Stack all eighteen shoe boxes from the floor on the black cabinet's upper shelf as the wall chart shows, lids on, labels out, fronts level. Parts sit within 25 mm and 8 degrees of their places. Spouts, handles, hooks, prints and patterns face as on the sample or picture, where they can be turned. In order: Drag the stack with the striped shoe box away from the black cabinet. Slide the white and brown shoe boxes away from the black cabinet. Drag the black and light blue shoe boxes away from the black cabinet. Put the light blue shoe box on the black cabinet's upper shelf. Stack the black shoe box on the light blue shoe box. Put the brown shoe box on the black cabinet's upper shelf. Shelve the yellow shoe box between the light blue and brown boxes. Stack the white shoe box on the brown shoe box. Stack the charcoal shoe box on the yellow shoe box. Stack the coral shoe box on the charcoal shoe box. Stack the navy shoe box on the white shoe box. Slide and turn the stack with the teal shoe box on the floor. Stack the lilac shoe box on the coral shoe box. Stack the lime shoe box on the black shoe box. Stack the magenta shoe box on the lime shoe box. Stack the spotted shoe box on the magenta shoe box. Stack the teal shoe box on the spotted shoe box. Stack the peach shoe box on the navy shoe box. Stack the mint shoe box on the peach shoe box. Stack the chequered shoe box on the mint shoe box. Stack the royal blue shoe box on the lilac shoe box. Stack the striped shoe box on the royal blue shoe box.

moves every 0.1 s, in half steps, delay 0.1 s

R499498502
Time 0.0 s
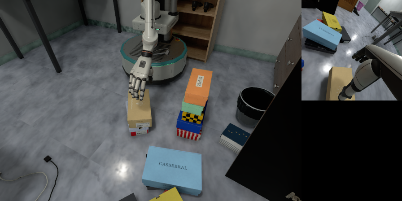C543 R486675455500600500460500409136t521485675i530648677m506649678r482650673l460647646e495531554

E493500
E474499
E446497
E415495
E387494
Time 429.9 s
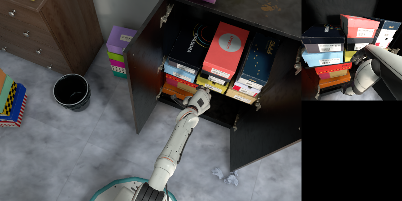C567 R551823391482587545581486557100t521506677i530627678m505627678r482628673l462628655e497732254

R481518493504488486500
R492510493501494491500
R493506496501496494500
R491504499501496494500
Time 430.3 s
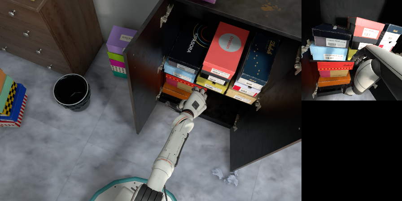C567 R548826390488588546574477563100t521506677i530627678m505627678r482628673l462628655e496732253

R491504499501496494500
R495506497502496492500
R499514490501498487500
R500524481499498478500
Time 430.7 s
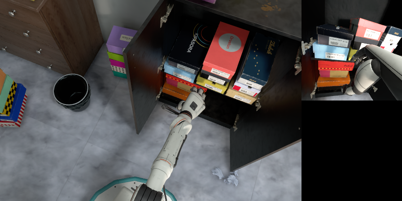C567 R547828390492588547570472565100t521506677i530627678m505627678r482628673l462628655e495732253

R503534472494498471500
R510540464492498467500
R512534468493500473500
R507516483
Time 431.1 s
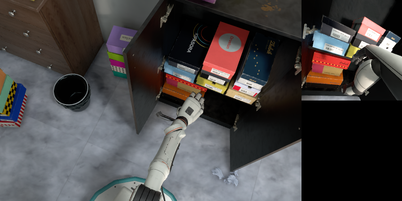C567 R549836383510590543562460568100t521506677i530627678m505627678r482628673l462628655e494731253

R503502495498500496500
R501498498
hold
hold
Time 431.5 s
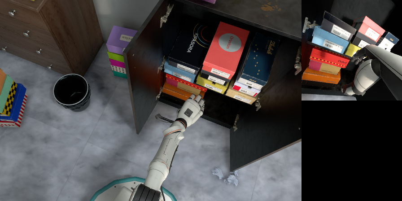C567 R550837382514590542561459568100t521506677i530627678m505627678r482628673l462628655e494732253

hold
hold
R499498502
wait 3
R510518476494502487500
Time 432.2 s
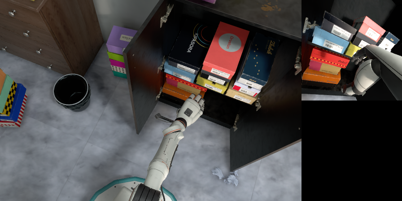C567 R550837382513590542561459568100t521506677i530627678m505627678r482628673l462628655e494732253

R521538452486504473500
R526544444480506467500
R527542439477506468500
R527544435473508470500
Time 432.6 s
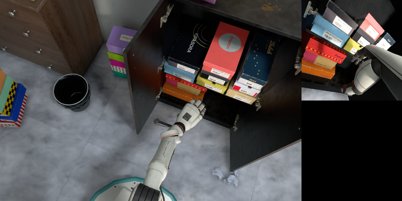C567 R554843374529590534556456570100t521506677i530627678m505627678r482628673l462628655e494732254

R526542432472508472500
R524540431470508476500
R524538428469508477500
R520536426468508476500
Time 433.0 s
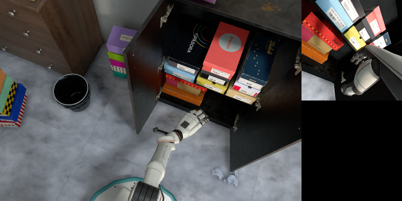C567 R560852359548587514551459576100t521506677i530627678m505627678r482628673l462628655e494732256

R519532425467508478500
R516530426466508480500
R514528425465506481500
R512524424464506483500
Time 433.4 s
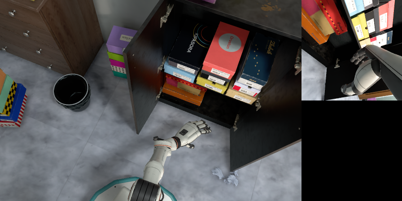C567 R565859342561579492549470582100t521506677i530627678m505627678r482628673l462628655e494733258

R511520425462508485500
R508520423461508487500
R507518425461506487500
R504514426463506488500
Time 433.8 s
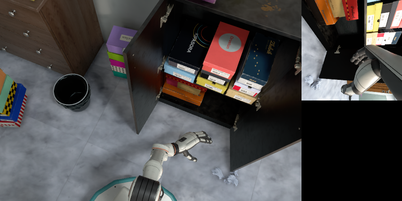C567 R568864324569566469551487585100t521506677i530627678m505627678r482628673l462628655e494734261

R500512428462506489500
R499508430461506491500
R499506430461506491500
R498504429461506491500
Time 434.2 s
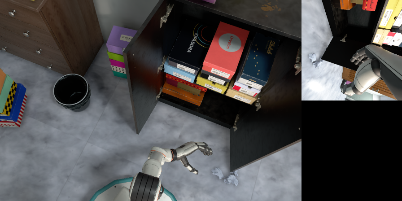C567 R569866308572549451553506584100t521506677i530627678m505627678r482628673l462628655e494736264

R496502432462506494500
R495500441464506495500
R495498446468504495500
R495496458474504496500
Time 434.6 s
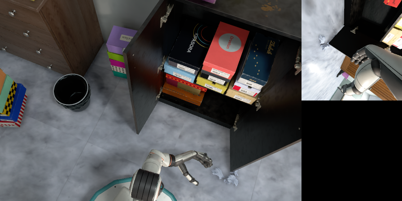C567 R568865293572530437557526578100t521506677i530627678m505627678r482628673l462628655e494738268

R496496472482502499500
R498498487491502499500
hold
R500500500
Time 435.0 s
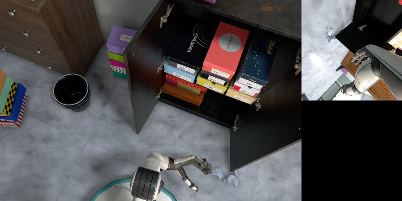C567 R567864286571519433559536573100t521506677i530627678m505627678r482628673l462628655e494739269

R500500500500500500500
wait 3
R501500498
hold
hold
R500500500
hold
B499502501
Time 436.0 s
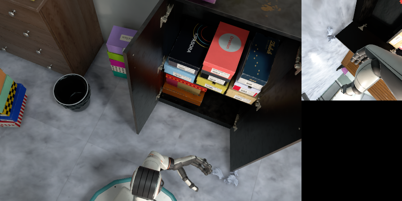C567 R567865286571519432559536572100t521506677i530627678m505627678r482628673l462628655e494739270

B496508504
B491517507
B485527511
B480535515
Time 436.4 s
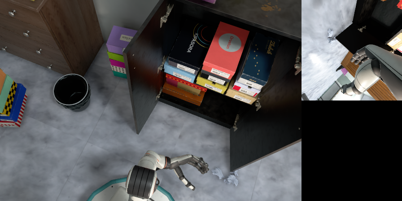C567 R561865288572519433558536573100t521506677i530627678m505627678r482628673l462628655e490739271

B476542518
B474547521
B471551523
B468555524
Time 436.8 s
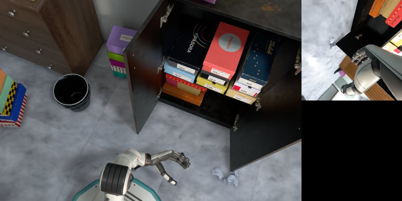C567 R534865294576519438553536576100t521506677i530627678m505627678r482628673l462628655e467739273

B466559526
B466560527
B467558526
B469555524
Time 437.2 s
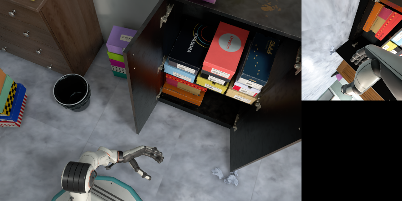C567 R499864301581519444547536580100t521506677i530627678m505627678r482628673l462628655e433739274

B470552523
B473547521
B477541519
B481535515
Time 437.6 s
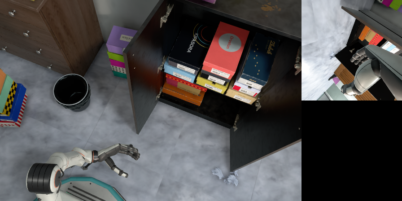C567 R467864304584519450542536584100t521506677i530627678m505627678r482628673l462628655e403739273

B485527511
B490518508
B495509505
B501503502
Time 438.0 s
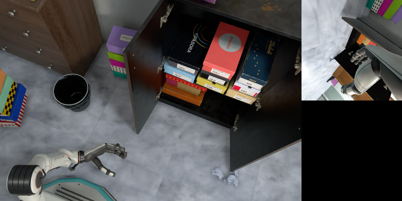C567 R452864305586519453539536585100t521506677i530627678m505627678r482628673l462628655e387739272

B509500503
B519501507
B528502511
B536503514
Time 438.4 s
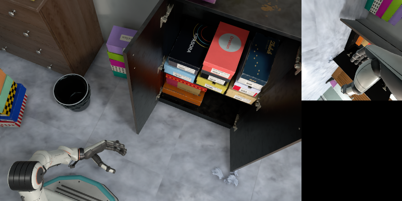C567 R453864311587519454537536586100t521506677i530627678m505627678r482628673l462628655e386739275

B543503517
B550504519
B556505522
B561505524
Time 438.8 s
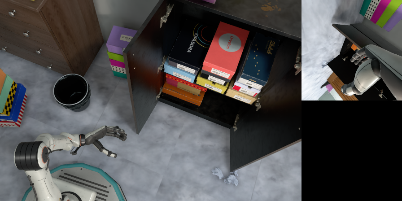C567 R452864334589519459533536587100t521506677i530627678m505627678r482628673l462628655e388739293

B565505525
B567505526
B569506528
B569506528
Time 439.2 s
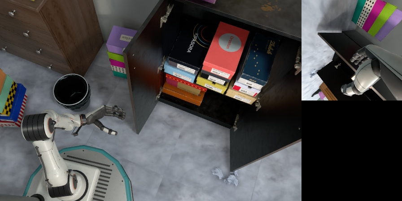C567 R450865367592519466526536590100t521506677i530627678m505627678r482628673l462628655e389739320

B567506526
B566506525
B562505524
B556504523
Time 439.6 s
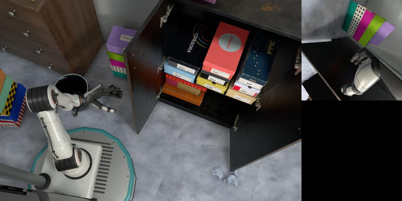C567 R444865401594519473519536591100t521506677i530627678m505627678r482628673l462628655e387739350

B551504521
B545504517
B538503514
B529502511
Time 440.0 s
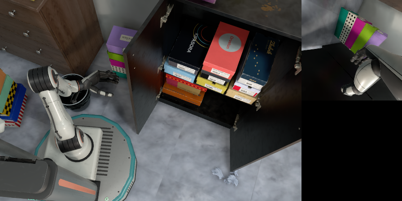C567 R439865425596519478514536592100t521506677i530627678m505627678r482628673l462628655e384739372

B519501508
B511501505
hold
hold
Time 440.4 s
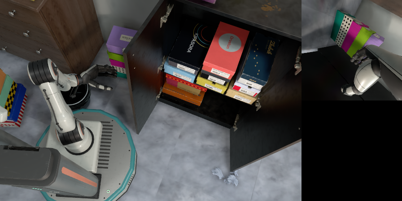C567 R436865433596519480512536593100t521506677i530627678m505627678r482628673l462628655e383739381

hold
hold
R497506515500494500500
R494514532500486500500
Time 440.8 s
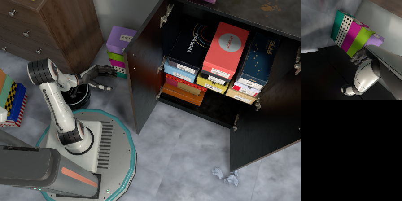C567 R436865433596519481511536593100t521506677i530627678m505627678r482628673l462628655e383739381

R487524549500480500500
R481532564500472500500
R473540575500466500500
R468544577501464502500
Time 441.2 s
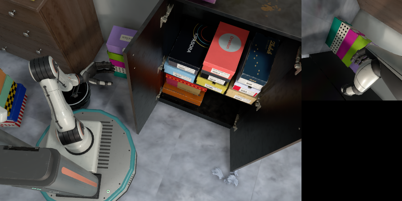C567 R433871446598518497496536593100t521506677i530627678m505627678r482628673l462628655e382743387

R465542572501464502500
R468538564501468502500
R473530548501474502500
R479520533501480502500
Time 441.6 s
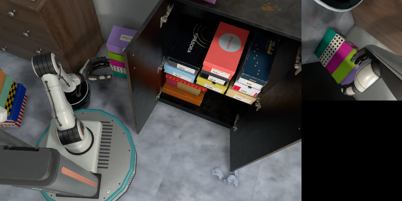C567 R426880463596518520474537589100t521506677i530627678m505627678r482628673l462628655e380750396

R489508517
hold
R500498500501498502500
hold
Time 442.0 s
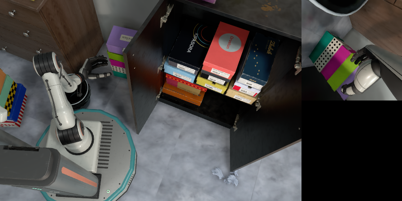C567 R423882466595519526468536588100t521506677i530627678m505627678r482628673l462628655e380753398

hold
Ri500501500
Rt523510501i501513498m500505501r500501500
Rt562546492i503537490m500524501r499514499l498506498
Rt577581468i505555477m500556492r497536494l493516493
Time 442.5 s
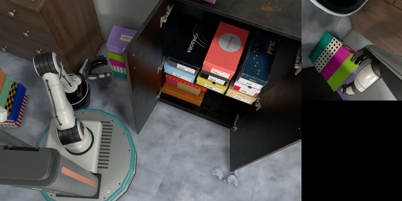C567 R423882466594519527468536588100t527508677i530631678m505629678r482628673l462628655e380752398

Rt549604443i506552471m501568478r494563476l487531482
Rt495597438i505536472m501552475r495553474l486535475
Rt477559461i503518483m501526482r497528481l489530474
Rt482523485i501505495m500512489r498512488l495513488
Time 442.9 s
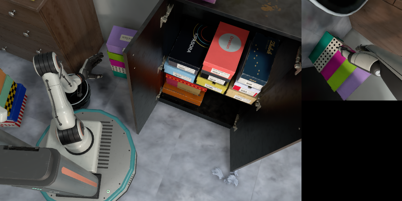C567 R423882466594519527468536588056t604621622i537695647m506702659r477691652l450656640e380753398

Rt492505498i499488510m500501499r499505494l498505495
Rt500499501i497457521m500474515r501489507l499500500
Rt502496504i496432512m500436519r504454521l503477512
Rt508493504i497438498m500425504r505431512l508448512
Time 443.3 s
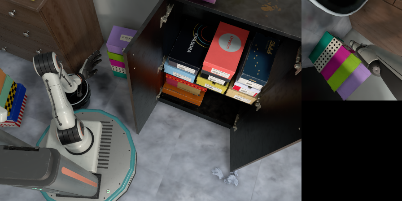C567 R423882466594519527468536588026t583645607i536682655m506704657r476698645l445669628e380752398

Ri498460488m500443490r504435499l509438499
Rt505496501m500473490r502463492
Rt502497502m500490495r501485496
Rr500492495l500495496
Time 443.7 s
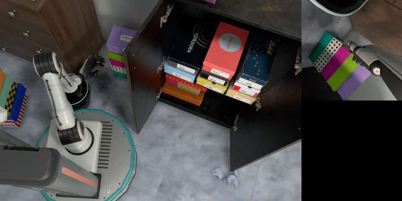C567 R423882466594519527468536588000t591638611i533615650m506623659r481619655l454603634e380752398

R501502502r500495496l500496497
R501510515500500504500
R501520533501500506500
R501532554501502511500
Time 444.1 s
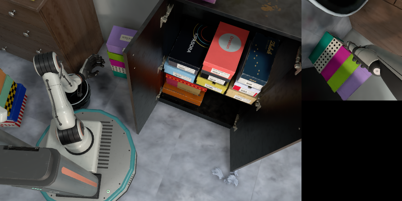C567 R423883468594520527467536588000t592636613i532614649m506620657r481611650l455598630e380753399

R501542567502502512500
R499546572503500514500
R500548574503500514500
R504546572502500512500
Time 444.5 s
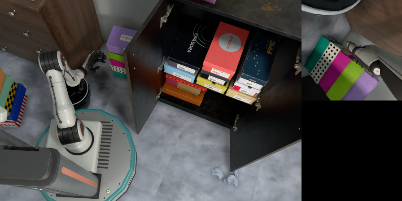C567 R423892481593527525467532589000t592636613i532614649m506620657r481611650l455597630e382761407

R507546571501498511500
R512548570
R515550571
R516550570502496504500
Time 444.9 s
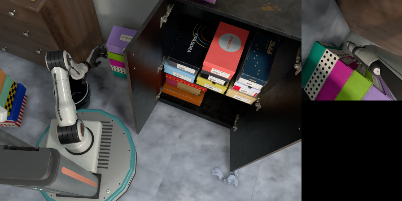C567 R425903497591532524466530589000t592636613i532614649m506620657r481611650l455597630e385772414

R517550568
R518550565
R519548562
R515546555
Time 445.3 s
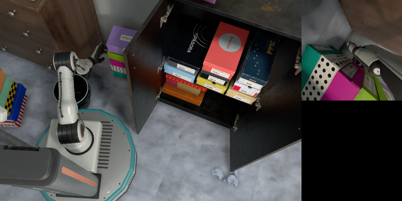C567 R429915512591533524466529589000t592636613i532614649m506620657r481611650l455597630e388787421

R514544545
R514544540
R514544540
R513544538
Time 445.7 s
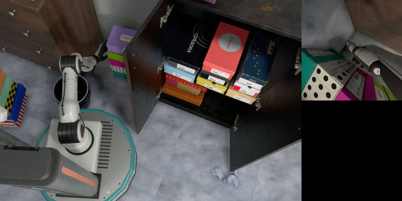C567 R432925523591533525465529589000t592636613i532614649m506620657r481611650l455597630e390801425

R513544538
R513544538
R515544537
R515538533503500501500
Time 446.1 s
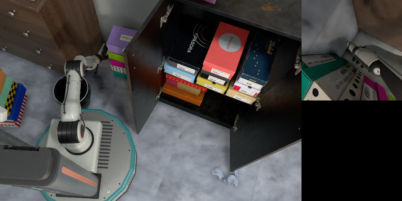C567 R435935531591533525465529589000t592636613i532614649m506620657r481611650l455597630e392816426

R516530526503502501500
R518516513501506502500
R522506500501510502500
R523498492500512500500
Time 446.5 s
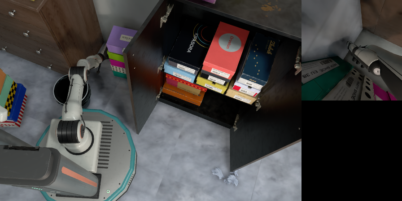C567 R439942536592533522468529590000t592636613i532614649m506620657r481611650l455597630e394830425

R522500491500512500500
R522498491502514499500
R524498490502514499500
R522498491500514500500
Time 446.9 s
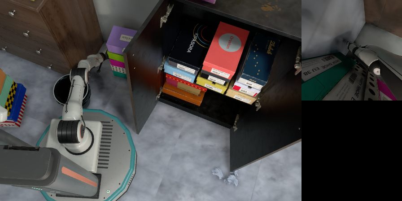C567 R444943534594533512478529593000t592636613i532614649m506620657r481611650l455597630e394833425

R520496492500514500500
R516498492500512500500
R512498494500508500500
R507498496500504500500
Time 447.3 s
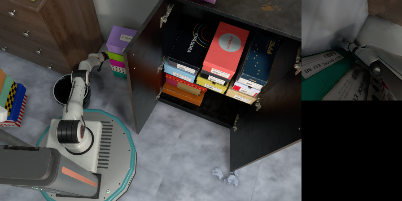C567 R449943531594533503487529595000t592636613i532614649m506620657r481611650l455597630e395837424

R501500497500502500500
hold
hold
R500496500
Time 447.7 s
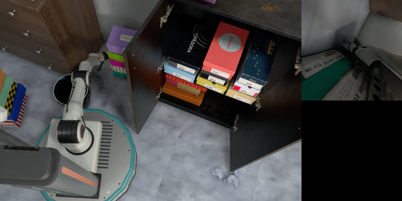C567 R450943531594533500489529595000t592636613i532614649m506620657r481611650l455597630e395838424

hold
hold
R499498498
R498498496
R499498494
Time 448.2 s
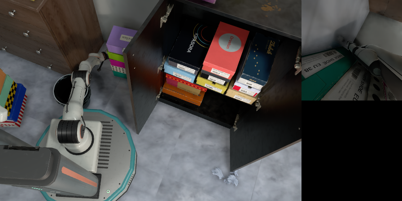C567 R450943531594533500489529595000t592636613i532614649m506620657r481611650l455597630e395838424

R498498492
R495498491498498501500
R494496492496496502500
R494496489496496502500
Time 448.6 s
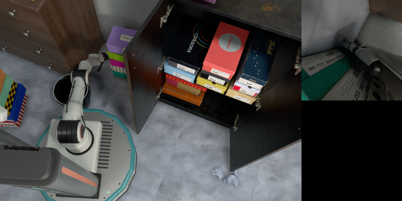C567 R449943529594533501489529595000t592636613i532614649m506620657r481611650l455597630e395835424

R494498488496496502500
R489498488495494503500
R487498489490492503500
R488498486490492503500
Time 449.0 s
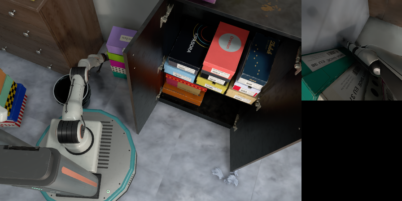C567 R447942527594535504484532593000t592636613i532615649m506620657r481611650l455597630e395829425

R487496484490492503500i501499499
R486498482488492504500i501498499
R486498482488490504500
R485498481488490504500i500499500
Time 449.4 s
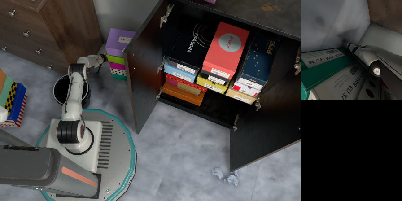C567 R444942524593537507477539589000t592636613i533614648m506620657r481611650l455597630e395822426

R485498481488490504500
R487498480488490504500
R487498480488490502500
R486498478486490503500
